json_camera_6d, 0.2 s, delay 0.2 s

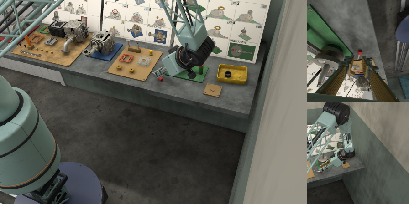R 41 -139 1281, -34 12 93, -80 48 -36, 32. Camera 906, -7 -68 -73
{"arm": {"position": [0.041, -0.139, 1.281], "rotation": [0.489, 0.870, 0.065, -0.803, 0.478, -0.356], "gripper": 0.032}}

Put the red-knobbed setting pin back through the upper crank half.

{"arm": {"position": [0.037, -0.128, 1.291], "rotation": [0.477, 0.878, 0.050, -0.818, 0.464, -0.340], "gripper": 0.032}}
